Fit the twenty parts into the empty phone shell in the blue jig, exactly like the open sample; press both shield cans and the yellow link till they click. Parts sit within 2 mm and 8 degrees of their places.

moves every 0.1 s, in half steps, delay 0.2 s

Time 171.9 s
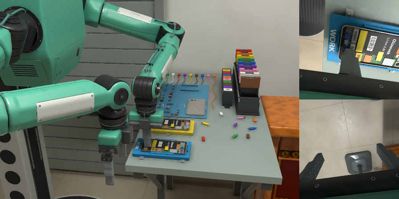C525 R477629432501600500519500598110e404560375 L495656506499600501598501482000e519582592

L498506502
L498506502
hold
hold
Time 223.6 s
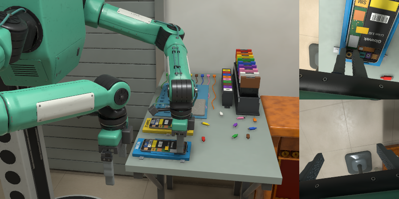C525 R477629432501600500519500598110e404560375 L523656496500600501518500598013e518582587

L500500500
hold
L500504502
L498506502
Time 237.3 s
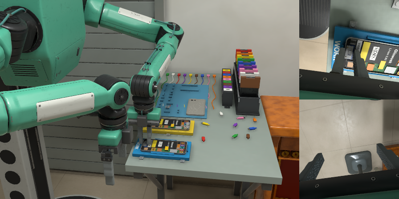C525 R477629432501600500519500598110e404560375 L493656511500600501598500481017e519583597

hold
L502486522
L508476548
L515476582
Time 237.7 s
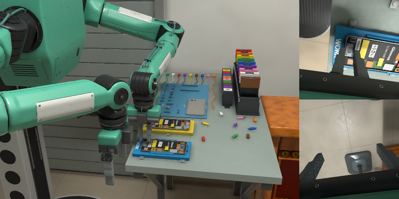C525 R477629432501600500519500598110e404560375 L493654511500600501598500481017e519582597

L517484608e495474606
L521490622500498500500e487470624
L521494628e475472630
L521498628e463474632
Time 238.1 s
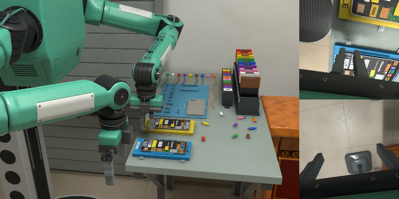C525 R477629432501600500519500598110e404560375 L496650526500600501598500481017e519577614

L521500628e451474632
L523500628500498500500e441470625
L523504626e433470617
L519512612e435476597
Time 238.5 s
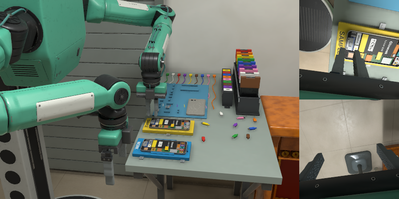C525 R477629432501600500519500598110e404560375 L501650553500600501598500482017e511572642

L515522594
L509532564
L506540538
L502526516
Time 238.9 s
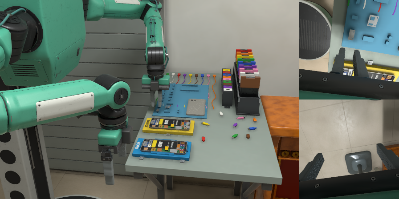C525 R477629433501600500519500598110e404560375 L505652577500600500599500483017e497567664

L500508506
hold
hold
hold
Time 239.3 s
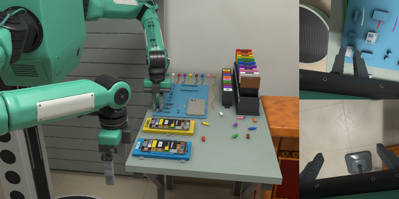C525 R477629432500600500519500598110e404560375 L506658582500600500599500483017e494568667

hold
L498500500
L498500498
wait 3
L500502502
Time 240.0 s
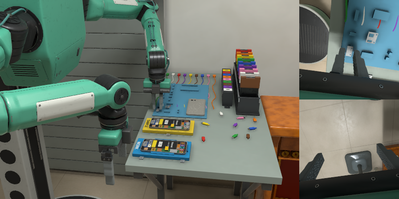C525 R477629433501600500519500598110e404560375 L506658582500600501599500483017e494568667

L500504502
L498508502
L498510500
L498508500
hold
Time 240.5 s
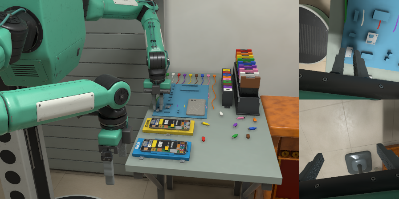C525 R477629433501600500519500598110e404560375 L506659582500600501599500483017e494569667

hold
hold
L498498500500500500497
hold
L498498500500500500497
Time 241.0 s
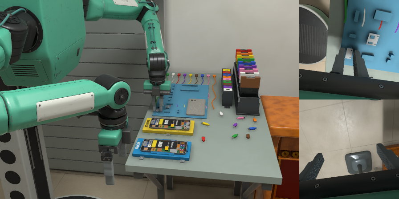C525 R477629433501600500519500598110e404560375 L506660582500600501599500483017e495569666

hold
L498498502500500500497
hold
hold
hold
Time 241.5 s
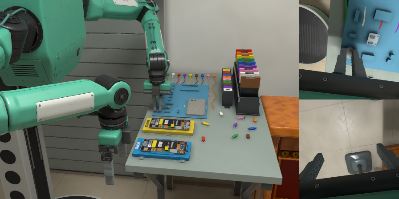C525 R477629433501600500519500598110e404560375 L506660582500600501599500483011e495569666

L500488500
L500476498
L504464482
L508460460
L519464428e553494440
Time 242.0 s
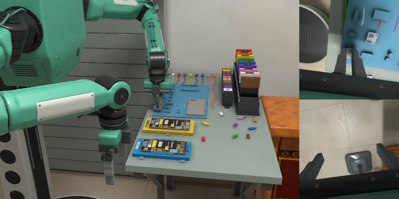C525 R477629433500600500519500598110e404560375 L506658582500600501599500483011e495568667

L525472406e567500413
L529484390e569510397
L529492386e561518393
L529496384e555514387
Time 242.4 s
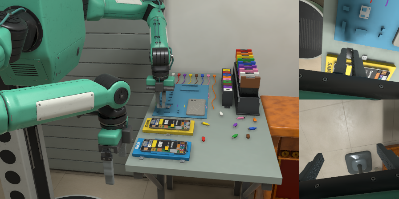C525 R477629433501600500519500598110e404560375 L510650568500600501599500483011e504567655

L529498384
L529498384
L529498386
L531500386
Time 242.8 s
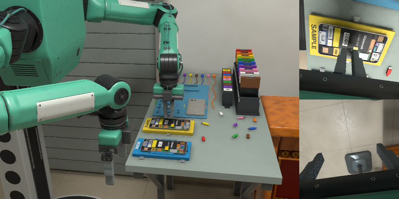C525 R477629432500600500519500598110e404560375 L517650543500600501599501483011e516570632

L529502390
L525508402e507512402
L521516418498502498500e503508412
L515524444e497516440
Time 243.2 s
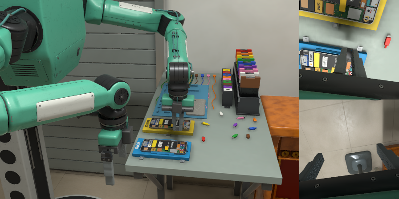C525 R477629432500600500519500598110e404560375 L523650518499600501599501483011e521574608

L508528470e494520462
L502520490
hold
L498498502500500500500
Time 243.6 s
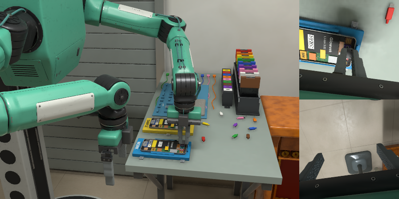C525 R477629432501600500519500598110e404560375 L527655505500600501598501482011e521576594

hold
L500498502
L500500504
L500502504
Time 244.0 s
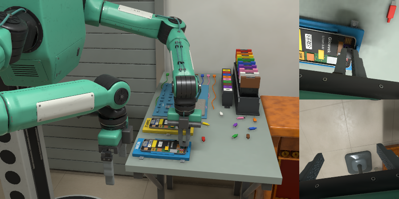C525 R477629432501600500519500598110e404560375 L527656504500600501598501482011e521577593

L498504504
L498506502
hold
hold
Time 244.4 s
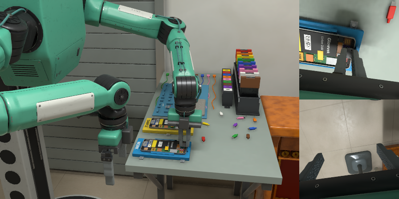C525 R477629432501600500519500598110e404560375 L527657505500600501598501482011e520577593

hold
hold
hold
L498498504
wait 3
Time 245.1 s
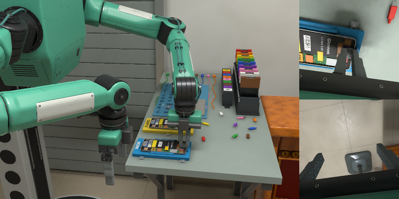C525 R477629432501600500519500598110e404560375 L527657505500600501598501482011e520578593

L500498502500500500504
hold
hold
hold
hold
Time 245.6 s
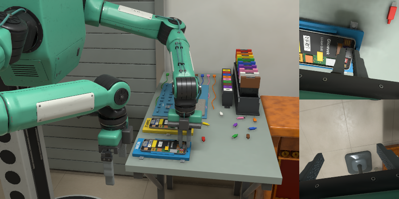C525 R477629432501600500519500598110e404560375 L527657505499600501598501482015e520578594

hold
L498492502
L498480502
L498478502
L498486502
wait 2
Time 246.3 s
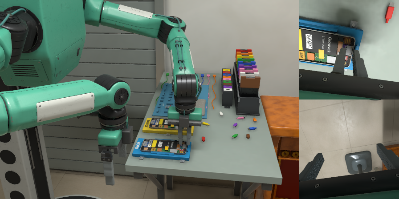C525 R477629432501600500519500598110e404560375 L527654505500600501598501482015e521576594

hold
L496488524500500500509
L492478550
L491476582
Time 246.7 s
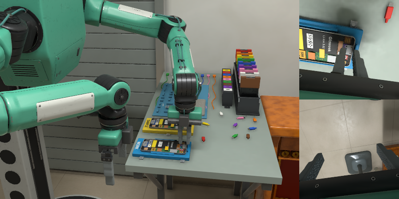C525 R477629432501600500519500598110e404560375 L527654505499600501598501482015e521576594

L487484606498498500500e497480600
L485490622
L483494628
L483498630
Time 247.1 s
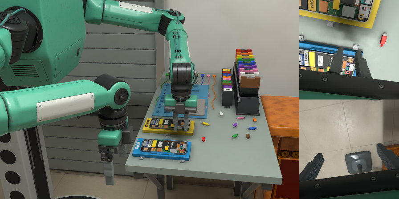C525 R477629432501600500519500598110e404560375 L525650524500600500599500483024e521573610

L483500630
L483498630e455478612
L483498628
L485500628502498500500
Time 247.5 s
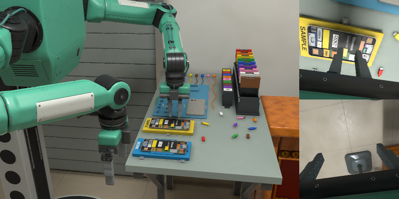C525 R477629432501600500519500598110e404560375 L521650551500600500599500483024e514570636

L483506626
L485512614
L487520594
L491532564
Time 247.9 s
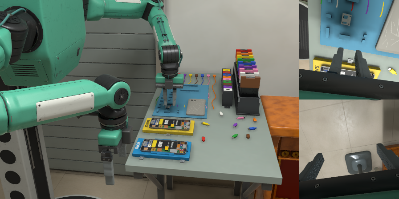C525 R477629433501600500519500598110e404560375 L518650578500600501599500484024e501566660

L494540538e482504518
L498528516
L500508504
hold
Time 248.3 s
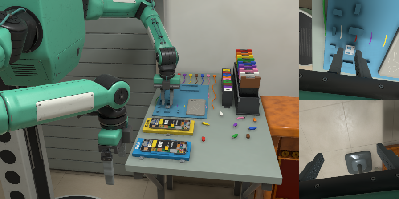C525 R477629433501600500519500598110e404560375 L516657590500600501599500484024e491565670

hold
hold
hold
L500498498
hold
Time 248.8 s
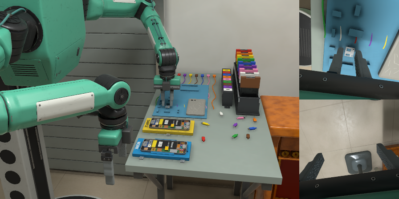C525 R477629433501600500519500598110e404560375 L516658590500600501599500484024e491566670

hold
hold
L498502502
L498504502500502500500
L498508500
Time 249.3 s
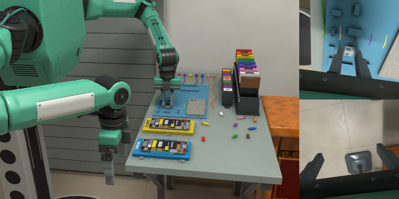C525 R477629433500600500519500598110e404560375 L517658590500600501599500484024e492566670

L498510500
L498508500
hold
hold
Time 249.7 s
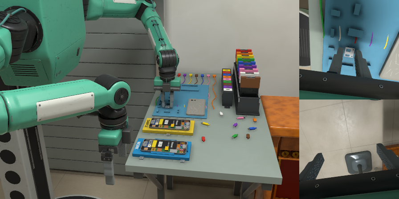C525 R477629433500600500519500598110e404560375 L517659589500600501599501483024e492566670

L498498502
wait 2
L498498500498502500497
L498498500500502500496
L498500502500500500500
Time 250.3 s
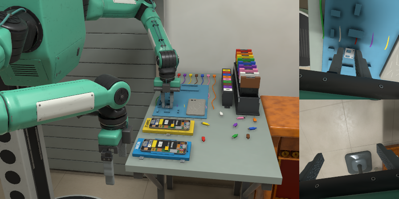C525 R477629433501600500519500598110e404560375 L516660590500600501599500483024e492567670

L500500500500500500497
hold
hold
L498498502
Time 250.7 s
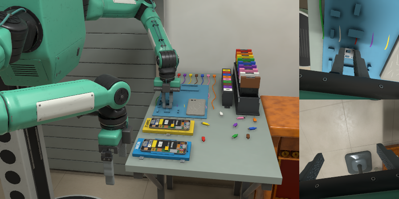C525 R477629433501600500519500598110e404560375 L516660590500600501598501482018e492567670

hold
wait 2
L498488500
L498474498
L500464482
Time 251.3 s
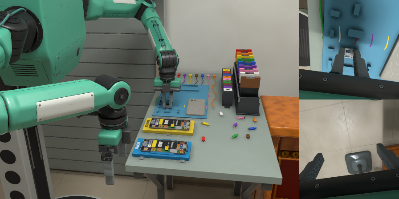C525 R477629433500600500519500598110e404560375 L516660590499600501598501482018e492567670

L502460460
L507464428
L507472402e567504425
L509484388e573510407
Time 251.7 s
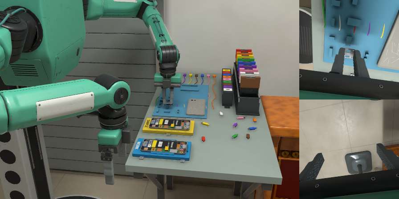C525 R477629433501600500519500598110e404560375 L517652584500600501598500482018e494565668

L509492384e569512399
L507496384
L507498384
L507500384
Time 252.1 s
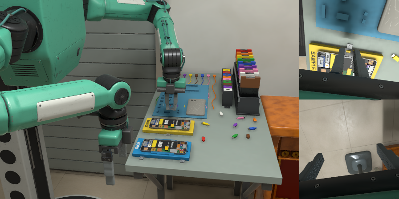C525 R477629432500600500519500598110e404560375 L519650560499600501598501482018e508567650

L509498384
L509498384e531512386
L509498384e525506384
L509498384
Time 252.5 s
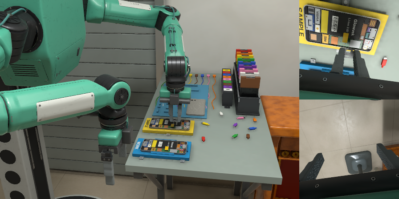C525 R477629432500600500519500598110e404560375 L522650535499600501598501482018e518571627

L509500386
L507508400
L505516418
L503526446
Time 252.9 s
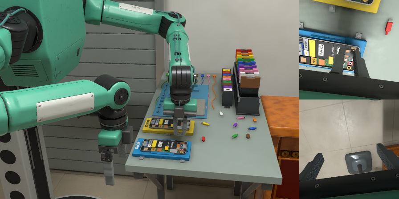C525 R477629432500600500519500598110e404560375 L524650509499600501598501482018e521573602

L502530470
L502520488
hold
L498498502
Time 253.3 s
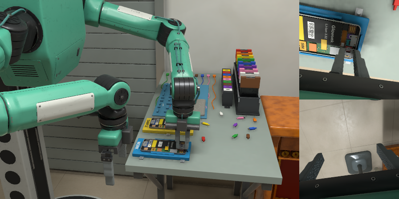C525 R477629432501600500519500598110e404560375 L525656499499600501598501482018e520578588

hold
hold
hold
L498498504
hold
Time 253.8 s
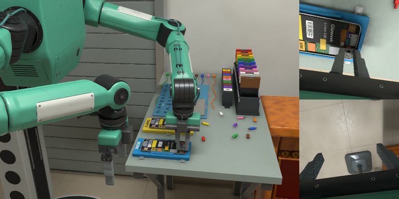C525 R477629432501600500519500598110e404560375 L525656498499600501598501482018e520578588

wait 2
L500500502
L500502504
L500504504
L498504502
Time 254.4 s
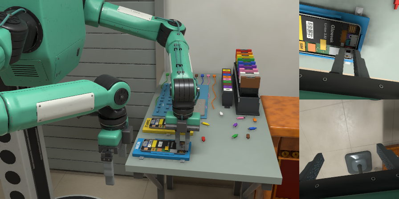C525 R477629432501600500519500598110e404560375 L525656499500600501598501482018e520578588

L498502502
hold
hold
hold
